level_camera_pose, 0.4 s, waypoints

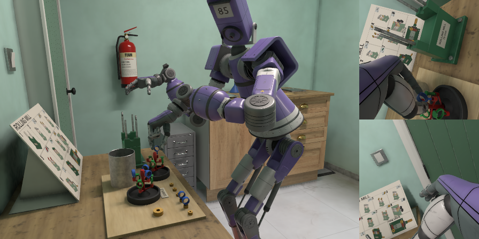R -213 145 1325, -23 49 -84, -97 -16 18, 96, tips 15 -12 123, 21 106 124, 4 106 125, -13 107 122. L -93 311 939, -10 88 -46, 97 0 -23, 7, tips 15 -32 124, 16 -63 125, 7 -45 62, -10 -42 56. Base. Camera 1224, -1 22 98, 100 3 0
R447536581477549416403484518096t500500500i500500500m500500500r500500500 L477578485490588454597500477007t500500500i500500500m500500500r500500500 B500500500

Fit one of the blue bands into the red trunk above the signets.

L476579485490588454597500477000t501493498i501508498
